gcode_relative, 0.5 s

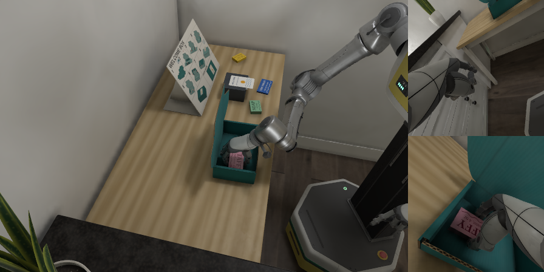R 632 -107 801, 0 0 -100, 93 -37 0, 53, tips 13 16 134, 24 85 135, 7 86 135, -11 87 131. L 169 247 801, 9 1 -100, -100 0 -9, 0, tips 27 -85 102, 31 -119 131, 5 -44 69, -11 -40 63. Base. Camera 895 598 1806, -12 -65 -75, -98 18 0

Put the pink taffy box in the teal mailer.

T1 G91 G1 X0.0 Y0.0 Z0.0 A0.0 B0.0 C0.0 S70.5
T1 M100 (thumb) -1.4 -26.5 2.0
T1 M100 (index) 0.2 17.6 0.8
T1 M100 (middle) 0.2 15.4 1.0
T1 M100 (ring) -0.1 11.3 -0.3
